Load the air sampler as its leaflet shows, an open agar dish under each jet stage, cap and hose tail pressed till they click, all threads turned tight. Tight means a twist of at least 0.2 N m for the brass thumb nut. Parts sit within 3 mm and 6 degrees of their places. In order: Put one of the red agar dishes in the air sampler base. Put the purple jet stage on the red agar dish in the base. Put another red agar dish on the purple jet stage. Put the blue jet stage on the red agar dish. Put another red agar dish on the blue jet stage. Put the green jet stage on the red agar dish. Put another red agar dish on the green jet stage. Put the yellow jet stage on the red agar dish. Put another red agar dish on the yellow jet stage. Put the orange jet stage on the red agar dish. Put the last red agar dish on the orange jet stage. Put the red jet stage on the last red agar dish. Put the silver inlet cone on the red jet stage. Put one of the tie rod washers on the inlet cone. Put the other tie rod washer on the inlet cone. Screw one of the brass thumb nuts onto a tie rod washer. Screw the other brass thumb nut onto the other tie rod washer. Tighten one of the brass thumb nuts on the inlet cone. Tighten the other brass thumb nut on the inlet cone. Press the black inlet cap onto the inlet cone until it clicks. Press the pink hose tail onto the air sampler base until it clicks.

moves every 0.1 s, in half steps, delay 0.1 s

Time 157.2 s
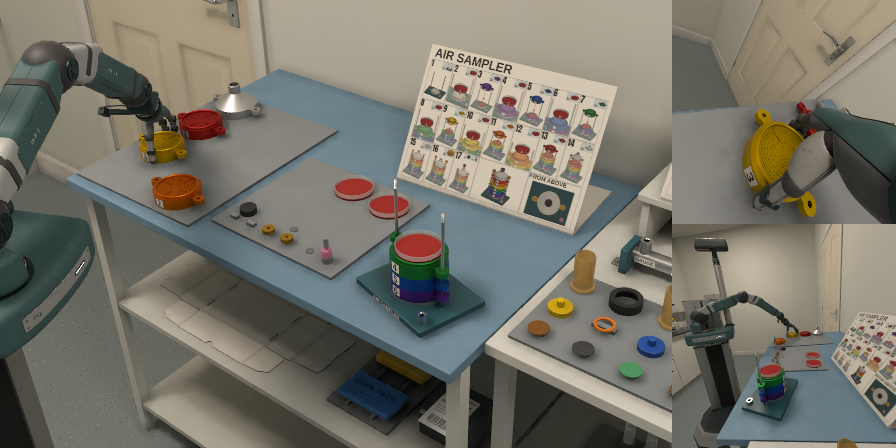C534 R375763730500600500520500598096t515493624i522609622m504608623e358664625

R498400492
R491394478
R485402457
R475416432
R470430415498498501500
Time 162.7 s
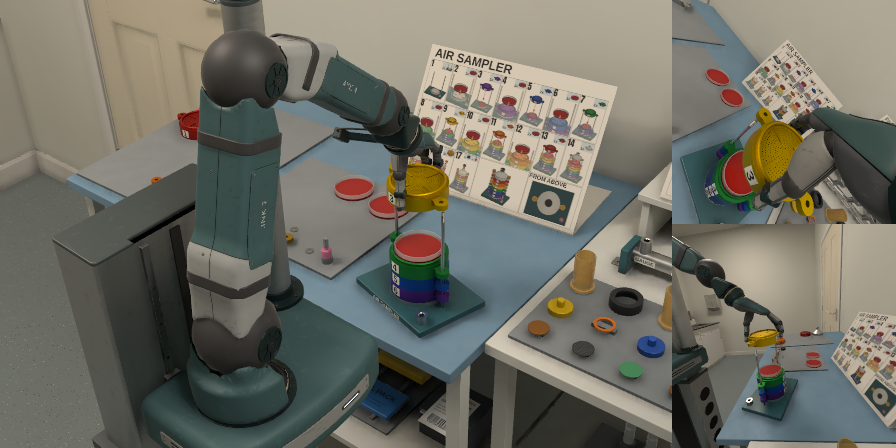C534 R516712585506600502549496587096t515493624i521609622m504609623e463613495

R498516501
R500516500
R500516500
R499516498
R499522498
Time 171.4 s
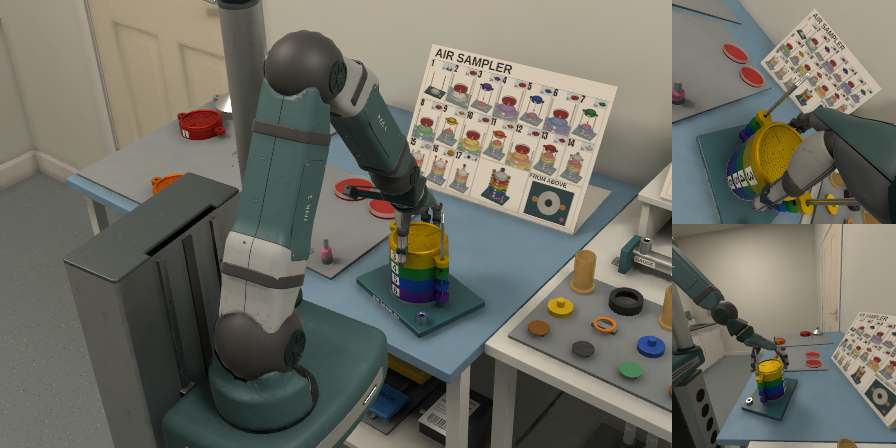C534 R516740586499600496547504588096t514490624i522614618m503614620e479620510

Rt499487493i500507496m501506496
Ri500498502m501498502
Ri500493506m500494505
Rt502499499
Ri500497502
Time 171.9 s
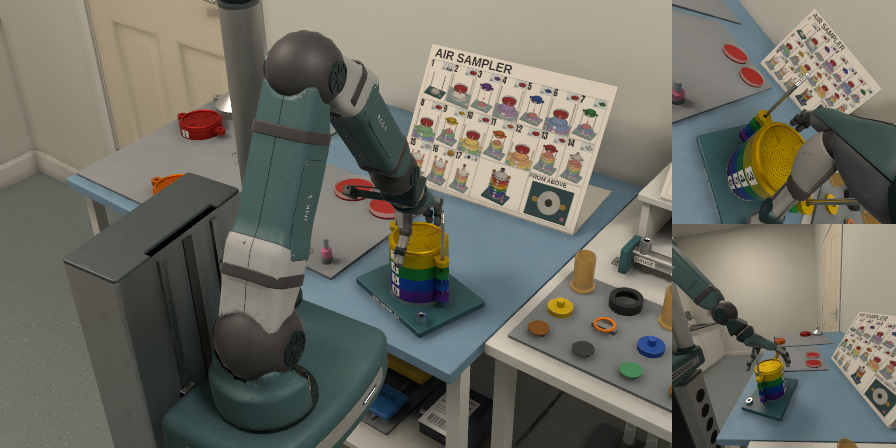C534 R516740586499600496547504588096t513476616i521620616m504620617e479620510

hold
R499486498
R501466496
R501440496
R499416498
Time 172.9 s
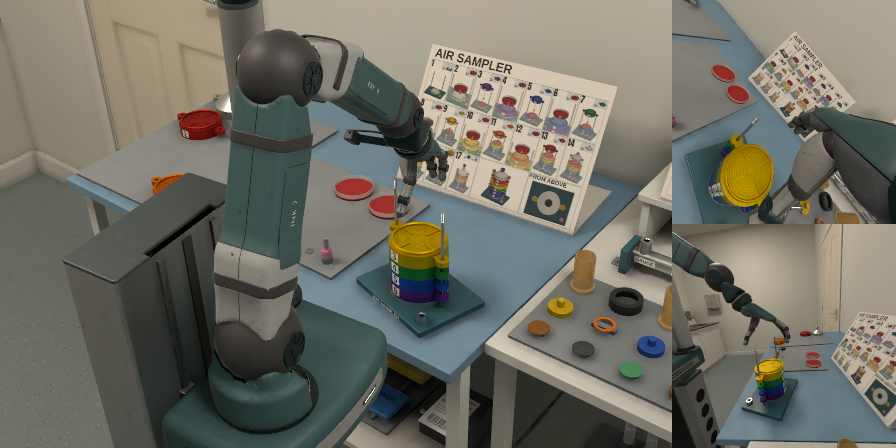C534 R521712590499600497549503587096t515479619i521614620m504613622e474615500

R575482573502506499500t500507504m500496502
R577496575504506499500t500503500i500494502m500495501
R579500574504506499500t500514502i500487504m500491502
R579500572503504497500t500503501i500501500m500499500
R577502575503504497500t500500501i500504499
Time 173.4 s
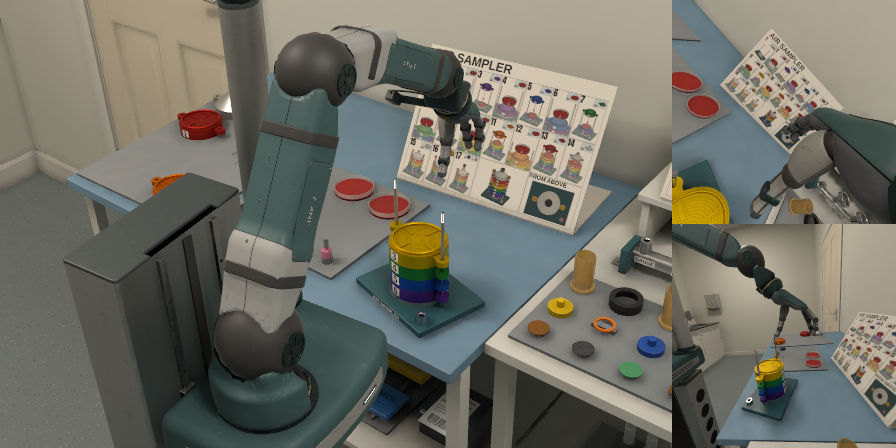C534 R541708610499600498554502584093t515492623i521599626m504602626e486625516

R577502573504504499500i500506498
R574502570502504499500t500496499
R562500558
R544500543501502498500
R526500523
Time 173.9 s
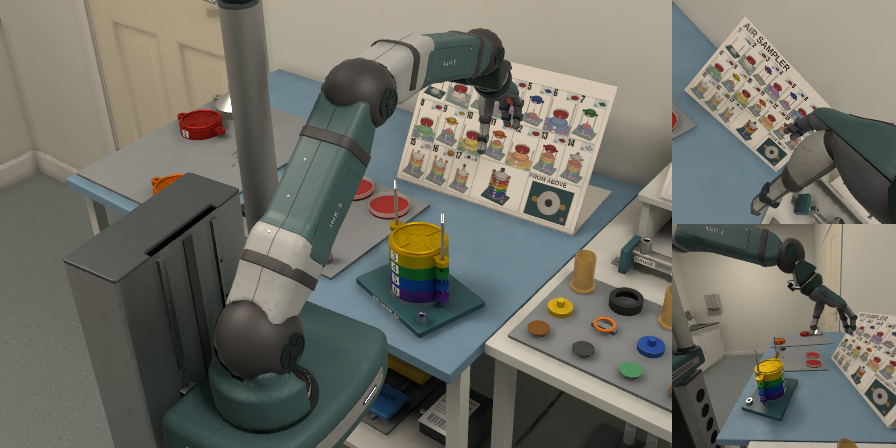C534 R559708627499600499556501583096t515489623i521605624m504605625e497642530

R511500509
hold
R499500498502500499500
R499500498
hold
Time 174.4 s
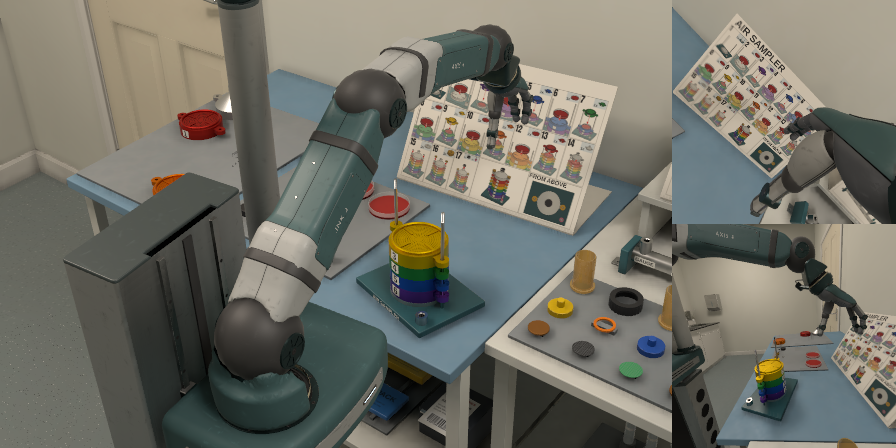C534 R561709629500600500557500582096t515489623i521605624m504605625e498643531

B497500500
B490500499
B479500497
B468500493
B458501489
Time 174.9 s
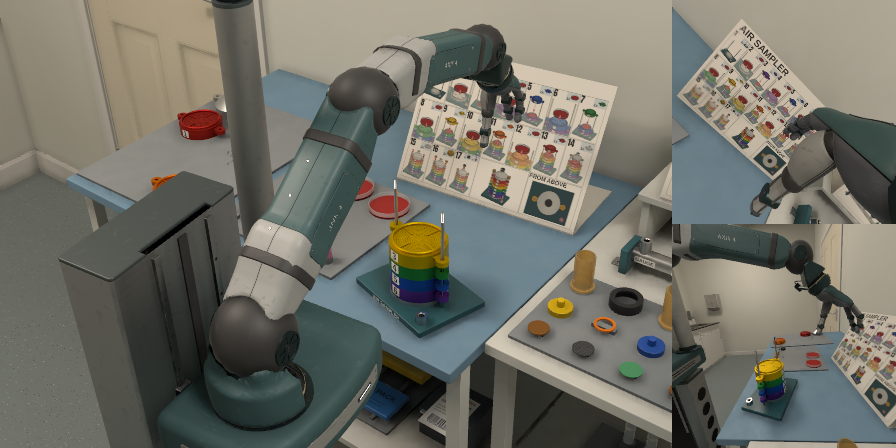C534 R555709633500600500556500583096t515489623i521605624m504605625e491643535

B450501488
B443501489
B437502489
B433502488
B430502491
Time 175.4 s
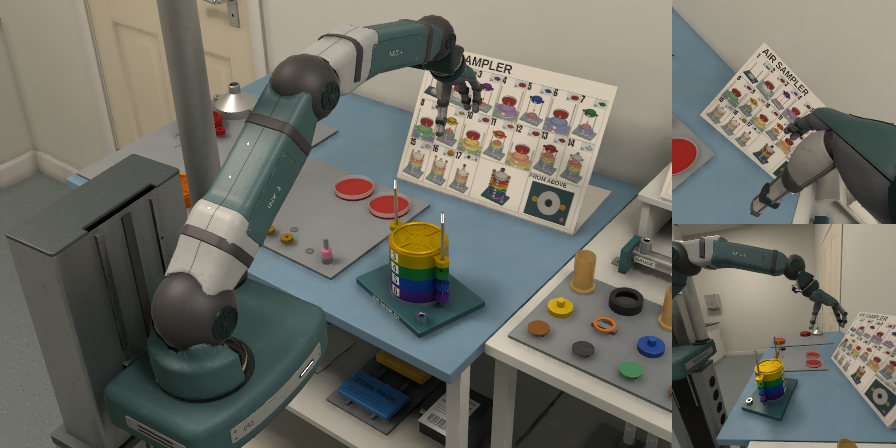C534 R535709646500600500558500581096t515489623i521605624m504605625e467643551

B429502493
B430502493
B433502494
B437502496
B443501497
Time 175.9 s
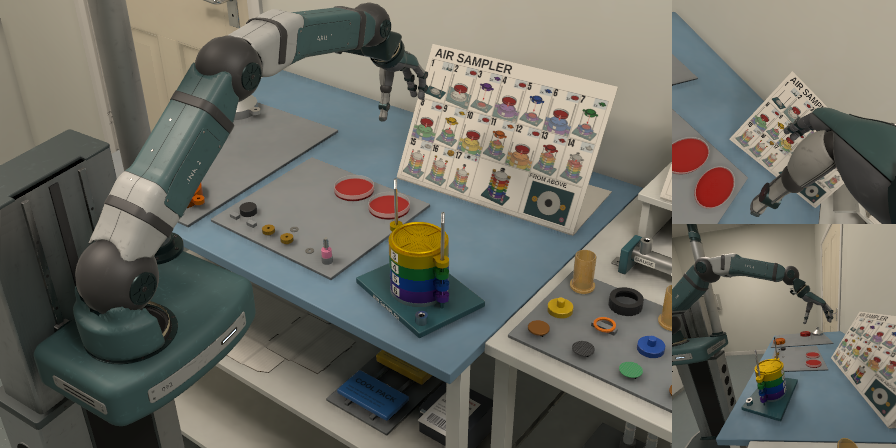C534 R509708663500600500561500580096t515489623i521605624m504605625e439643570

B450501499
B459501498
B468501498
B479501500
B489501501
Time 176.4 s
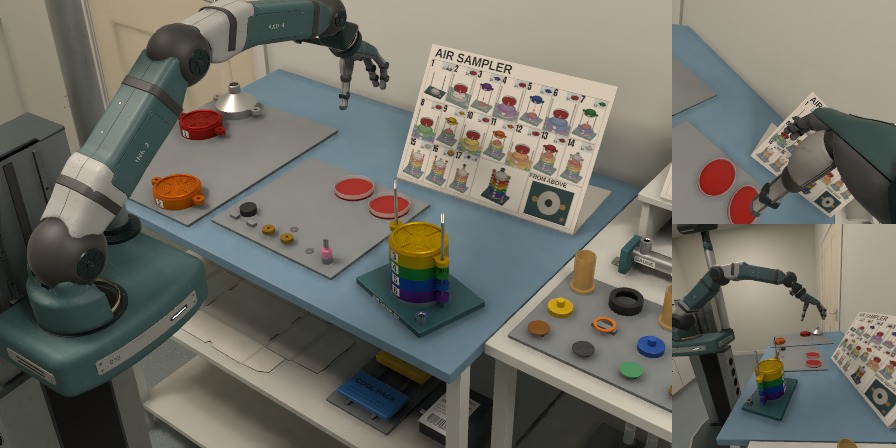C534 R493708675500600500562500579096t515489623i521605624m504605625e424643581

hold
hold
hold
hold
R498518501 B500500500
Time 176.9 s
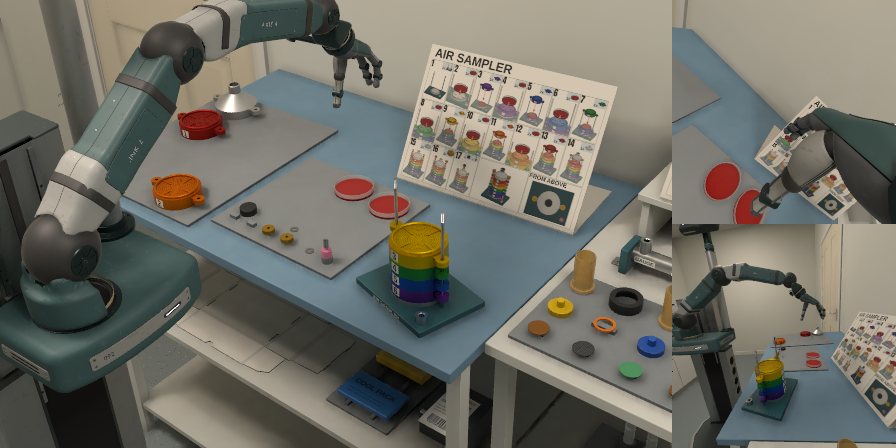C534 R492709676500600500561500579096t515489623i521605624m504605625e423643582

R496540501
R493564504
R492578507500498500500
R491592505
R491596505500498500500
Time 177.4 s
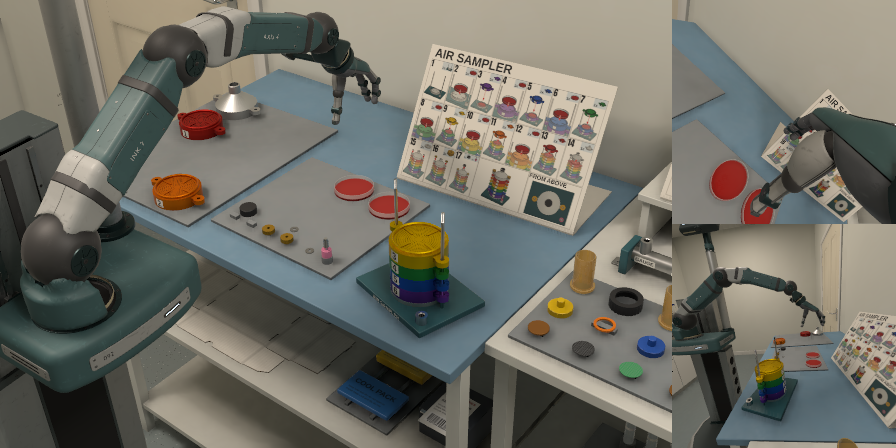C534 R490723677500600500561500580096t515489623i521605624m504605625e424647585

R491598505
R493596504
R494592502
R496584501
R498566501
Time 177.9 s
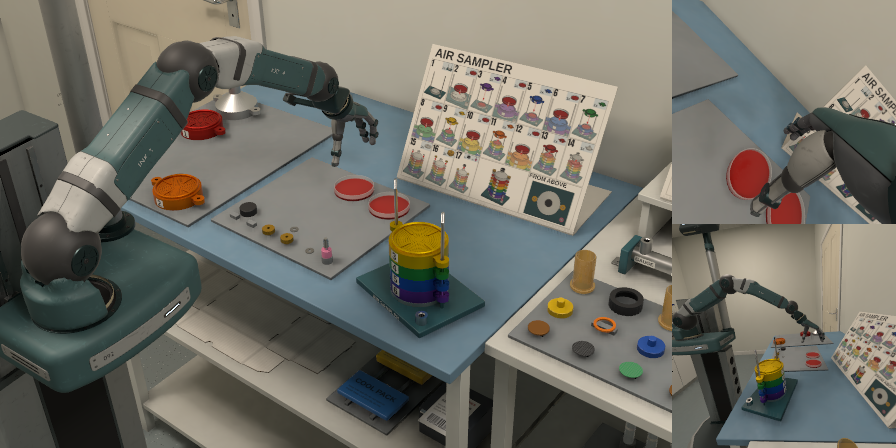C534 R489748678500600500560500580096t515489623i521605624m504605625e427657590

R500544500
R500520500
R499508498
hold
hold
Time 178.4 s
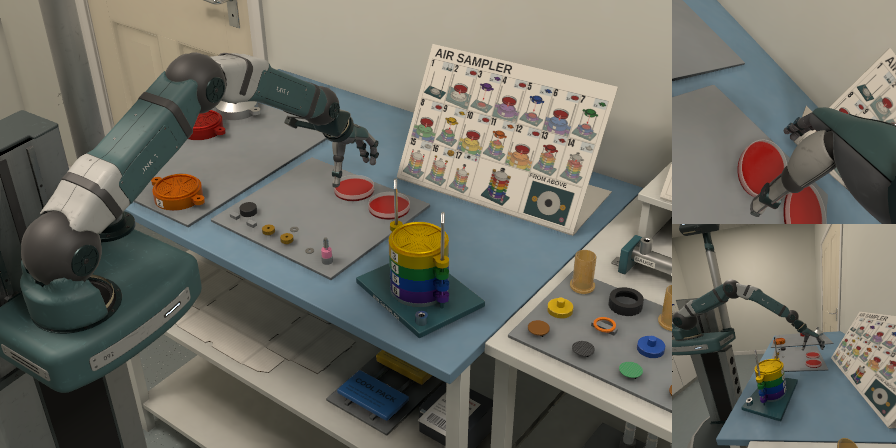C534 R488756678500600500560500580096t515489623i521605624m504605625e428660591

R500498500
hold
hold
R498496501
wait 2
R500500500
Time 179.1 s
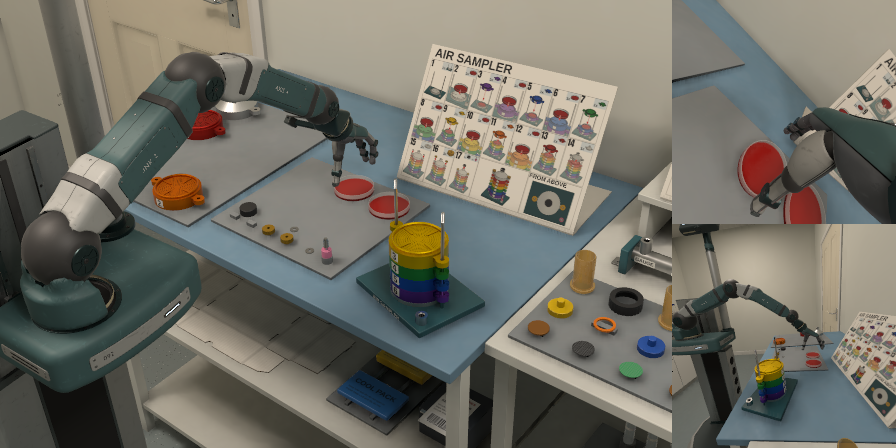C534 R488756679500600500560500580096t515489623i521605624m504605625e428660591

hold
R500506500
R500518500499498498500
R500528500
R500532500
R499532498
R499528498
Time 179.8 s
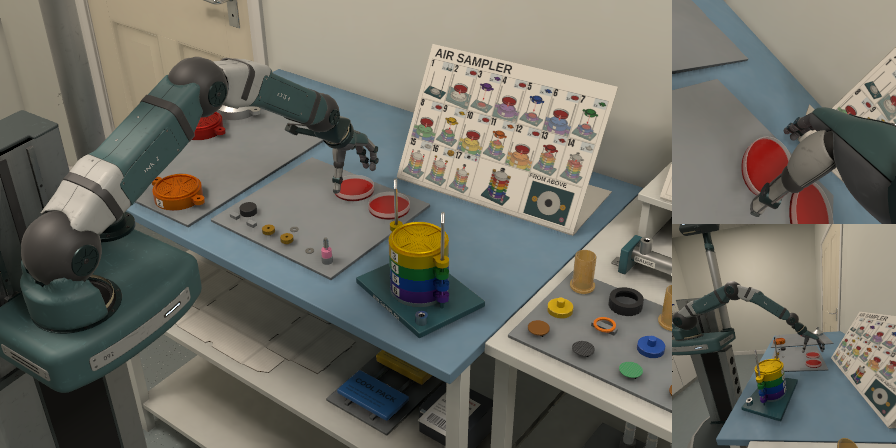C534 R488762679500600500559500581096t515489623i521605624m504605625e429664593

R499520498
R500510500
hold
hold
Rt500511501i500491501m500489500
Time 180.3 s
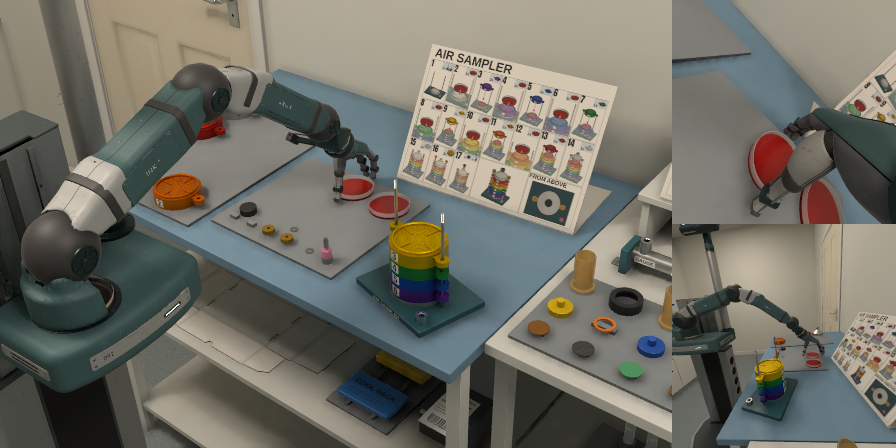C534 R488765679500600500559500581096t515489623i521605624m504605625e430666593

hold
Rt500507500m500495500
Rt500502500m500499500
Rt500503501i500498500m500499500
Rt500508502i500496501m500497500
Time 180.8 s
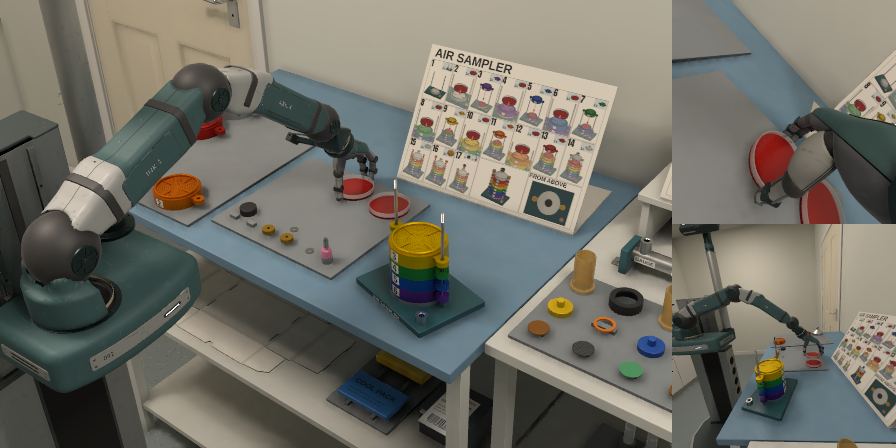C534 R488765679500600500559500581084t515497624i521596625m504596625e429666593

Rt500511501i500494501m500496500
Rt500510501
Ri500493501m500495500
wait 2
R500476500
R500452500
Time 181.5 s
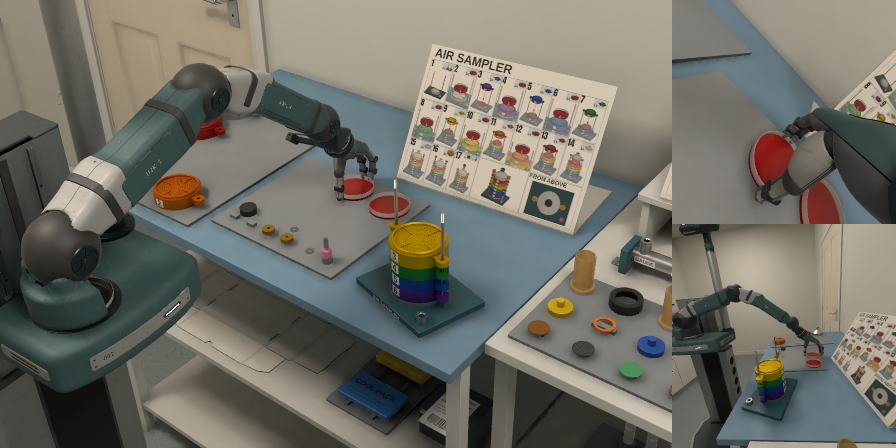C534 R488764679500600500559500581081t515499625i521595626m504595625e429665593

R499422498
R500406494
R507398481500502500500
R512406465498506501500
R520418442498508501500
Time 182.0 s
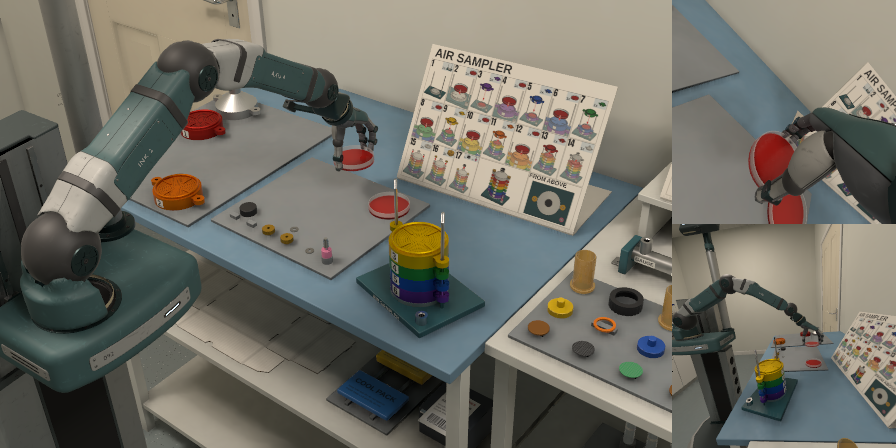C534 R490741675501600500561500580081t515499625i521595626m504595625e426651586

R527430423500512500500
R528438412500512500500
R529440410498514501500
R531442409498514501500
R533442408498514501500
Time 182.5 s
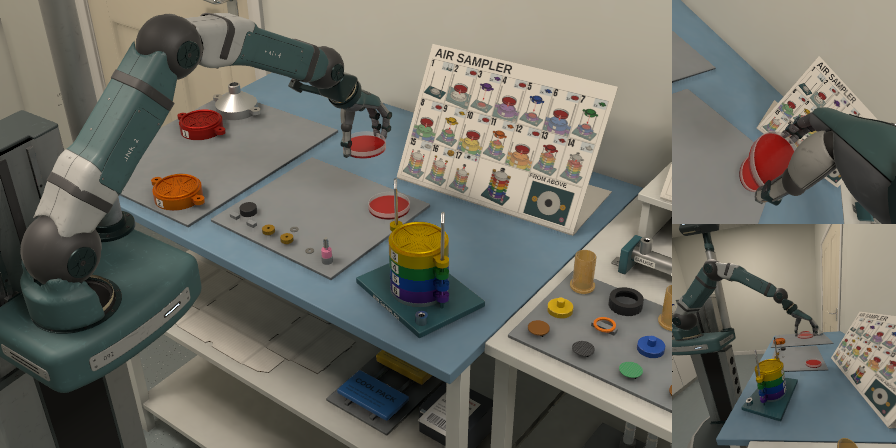C534 R497724653500600500569500572081t515499625i521595626m504595625e423635572

R533442408500514500500
R532444407500516500500
R533450404498516501500
R534458400498516501500
R535470397500518500500
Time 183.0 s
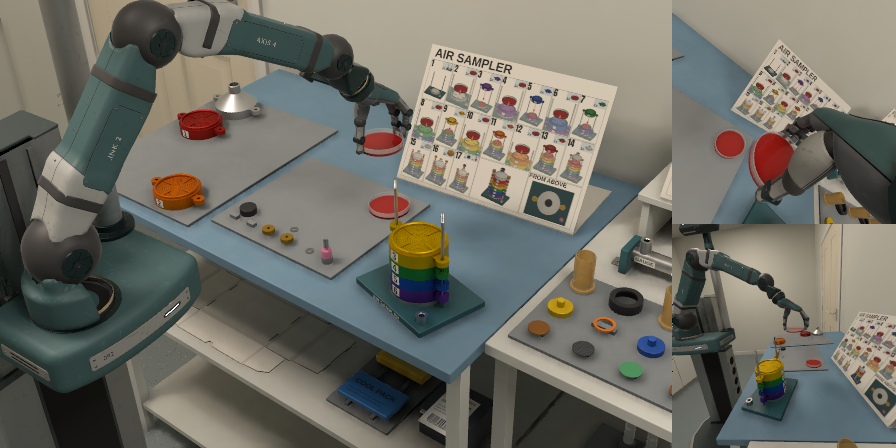C534 R505711629500600500579500562081t515499625i521595626m504595625e419625558

R537480395500520500500
R536490393498520501500
R536498393498520501500
R537504395500520500500
R535508402500518500500
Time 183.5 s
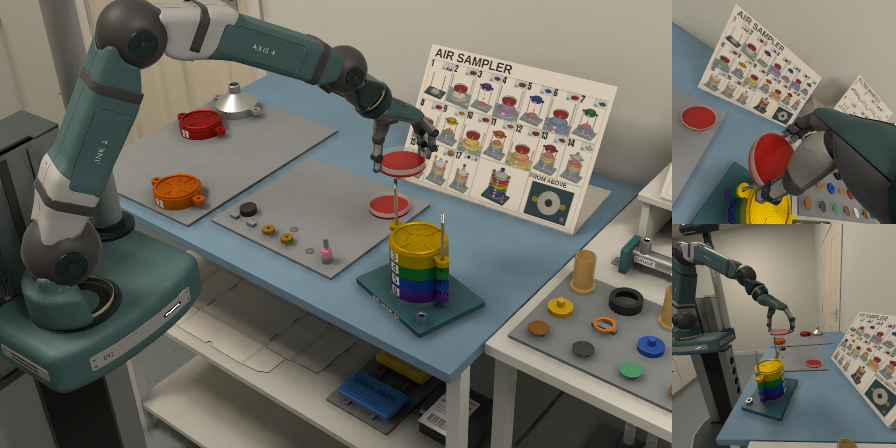C534 R513709602500600500589500546081t515499625i521595626m504595625e418621548

R527526417498514501500
R521544439500510500500
R514568462500508500500
R508580479
R503572491t501510501i499496500m501495500
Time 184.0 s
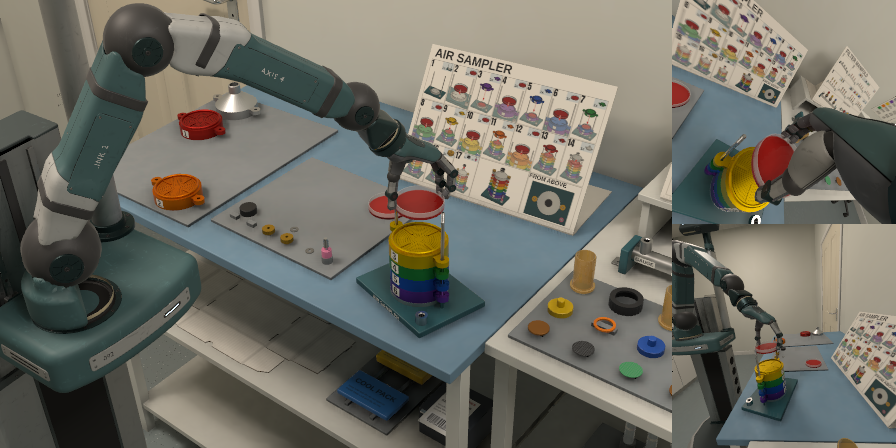C534 R518722589500600500593500538080t515499625i522594626m504595625e423623546

R501552496
R499528498
hold
hold
hold
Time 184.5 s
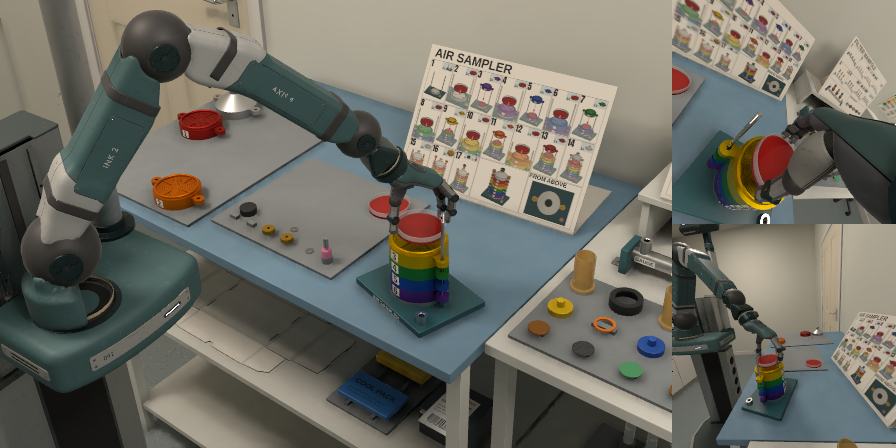C534 R518729588500600500593500538080t516499625i521594626m504595625e426625547

R500514500
R501526502
R501530504
R501524502t500507501i499497501m500497501
Rt500502500i500499500m500499500
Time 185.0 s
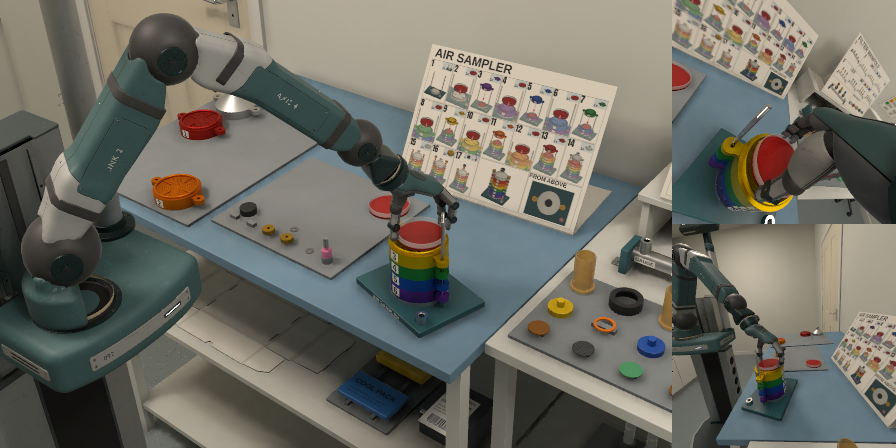C534 R518734589500600500592500538081t516499625i521594626m504596625e429627548

R499508498t500499500i500501500m500501500
Rt500496500i500503500m500503500
Rt500495500i500505500m500505500
Rt499491499i500507500m500508500
Rt499489497i500506499m500505500
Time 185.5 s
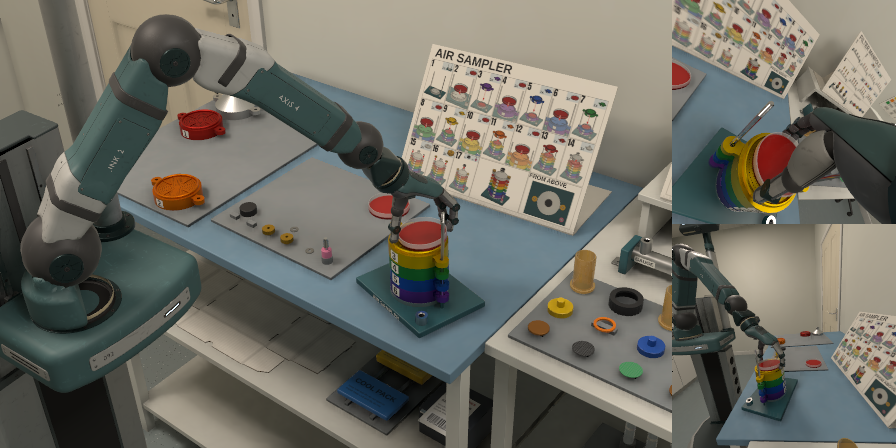C534 R519735589500600500593500538089t517497625i521600625m504601625e429628548

Rt498488497
R498502501i500501500
Rt499501500
Rt500503501
Rt500504501
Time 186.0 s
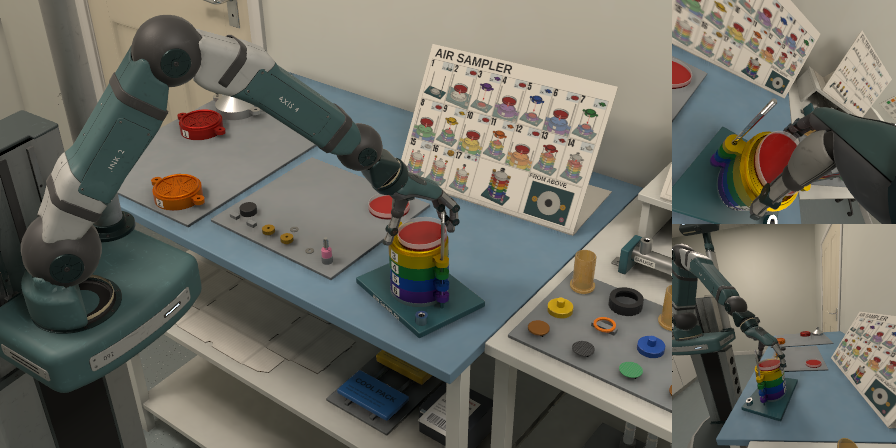C534 R518735589500600500592500538096t515488623i521604625m504604625e429628548

hold
R499498498t501500500i500501500m500501500
R501496498501500496500
R503494495504502493500
R504492493504502493500m500501500
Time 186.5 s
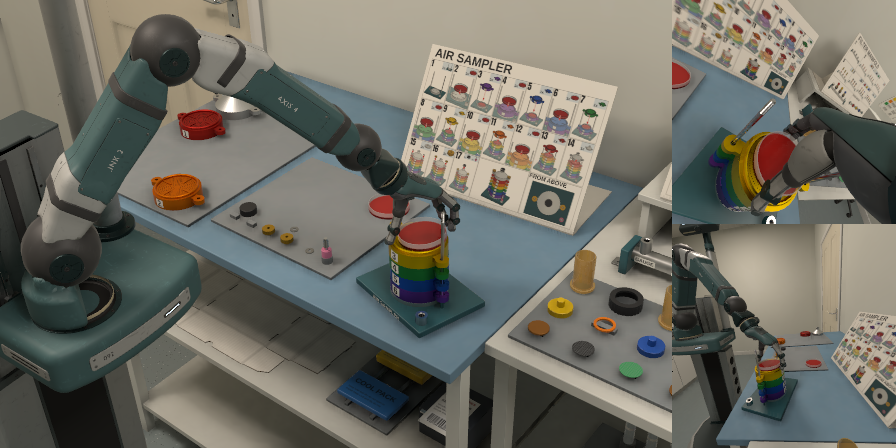C534 R519735588503600501593497538096t516489623i521603625m504605625e429627548

R504492493504502493500
hold
R499500498501500498500
R500500500
Rt499507501i500490500m500488500
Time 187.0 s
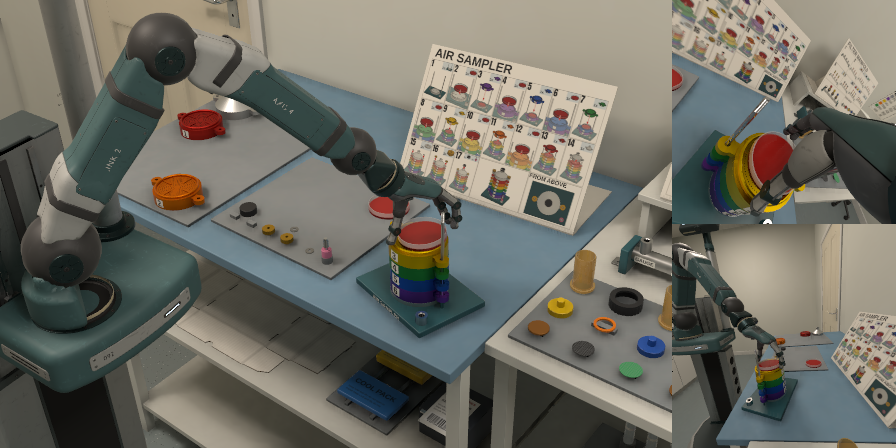C534 R519734588507600503593493537096t516489623i521603625m504605625e428626547

hold
Ri500496500
Ri500499500
Rt500501501i500498500m501500500
Rt500505502i500495501m500498500
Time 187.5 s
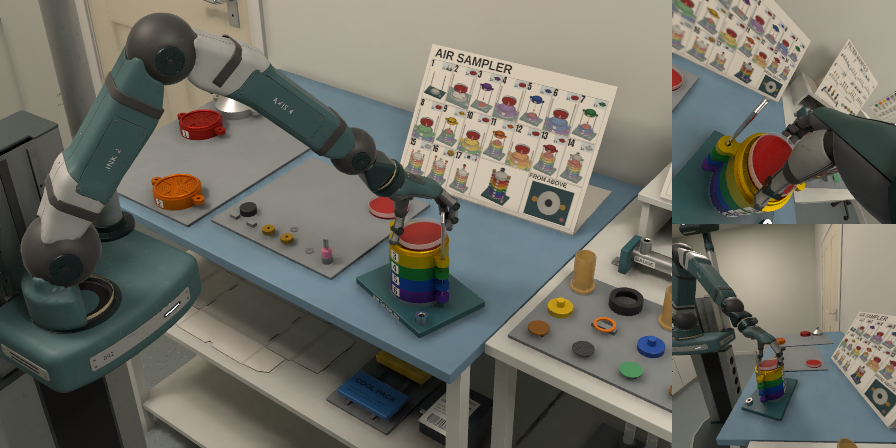C534 R519734588507600503593493537085t515494625i521594626m504594625e428626547

Rt500509502i500493501m500497500
Rt501510502i500495501
Ri500495500
hold
hold
Rt500509501i500494500m500497500
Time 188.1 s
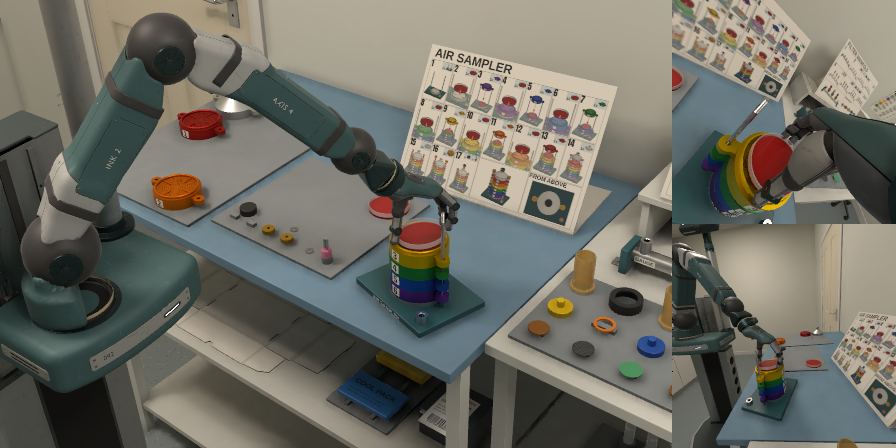C534 R519734588506600503593493537082t515495625i521592626m504593625e428626547

hold
R501500502499500502500
R501500504495498510500t500511502m500497500
R499502504495498512500
R499506502498500507500
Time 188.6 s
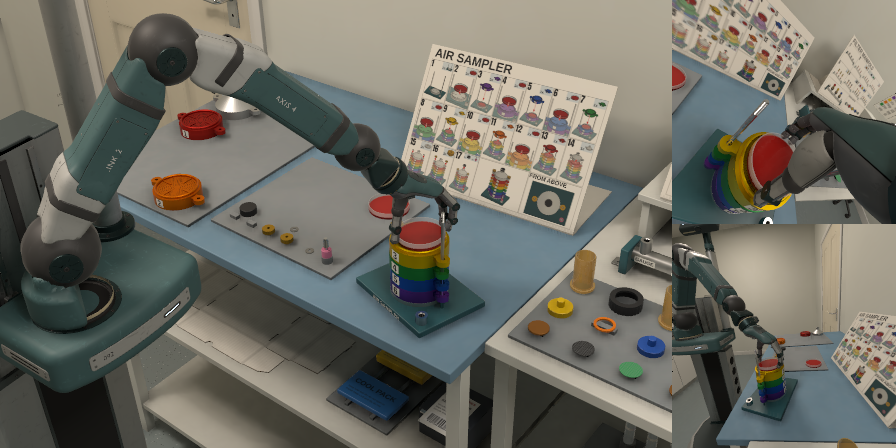C534 R519734588501600500593499538082t515496625i521592625m504593625e429627548

R498506501
R500504500
hold
hold
R500500500
hold
hold
Ri499493501m500496500
R500500500
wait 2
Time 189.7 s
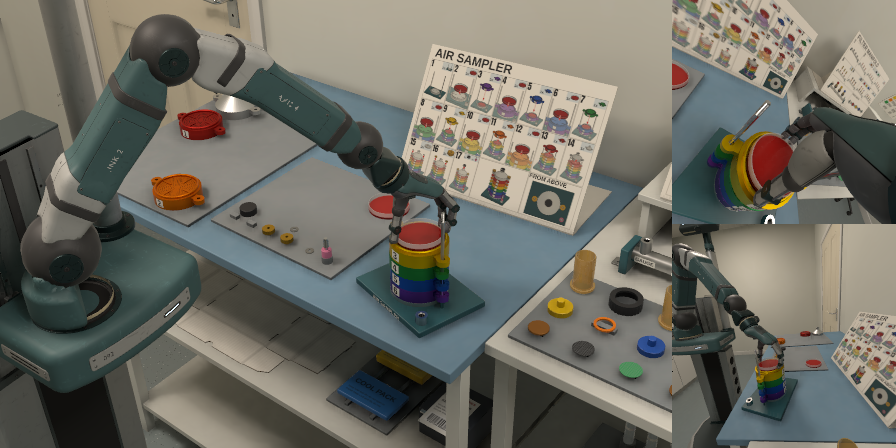C534 R519734588500600500593500537082t515496625i521592626m504592625e429627548

hold
Rt500507501i500495500m500498500
Rt500502500i500499500m500499500
Rt500499500i500501500m500501500
Rt500497499i500504500m500504500
Rt500495499i500506500m500507500
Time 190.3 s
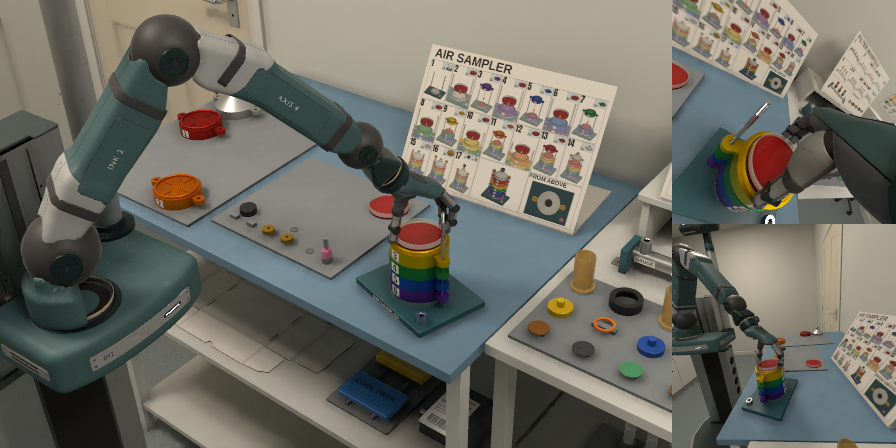C534 R519734588500600500593500537086t515494625i521594626m504594626e429627548

Rt500493498i500509500m500510500
Rt500497499
Rt501501500
Ri500501500
hold
hold
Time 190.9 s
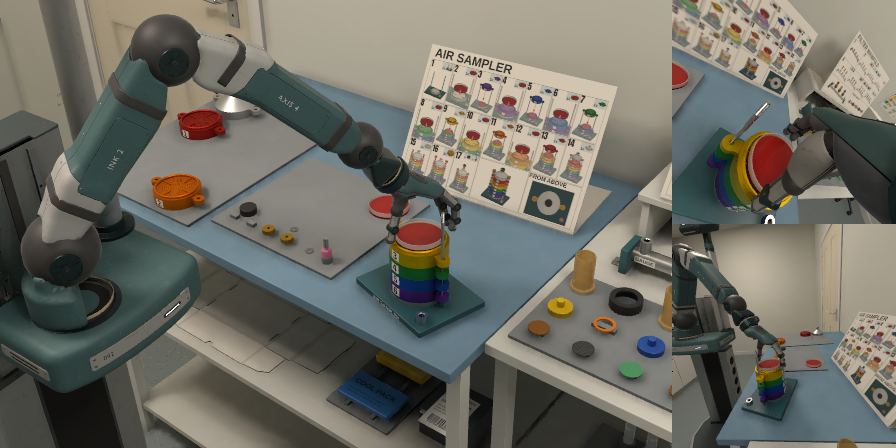C534 R519734588500600500593500537096t515491624i521604625m504604626e429627548

R500482500t500499500
R500458500
R500432500
R499414498t500497499i500504498m500505499
R495406497t500489494i500517490m500517491
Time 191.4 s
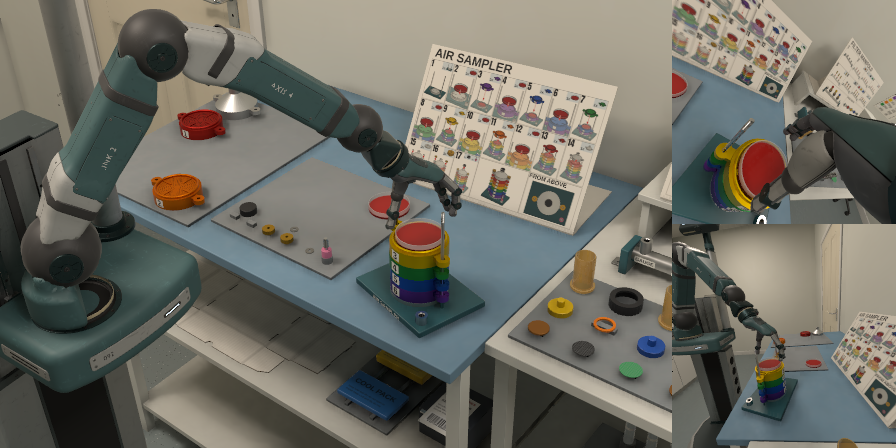C534 R519722588501600500593499537096t515489623i521604625m504605625e423623546

R490412495t502482491m500517490
R479442492t501485491i500514490m500513491
R471472488t498491494
R481492491t498497497i500503498
R493498496
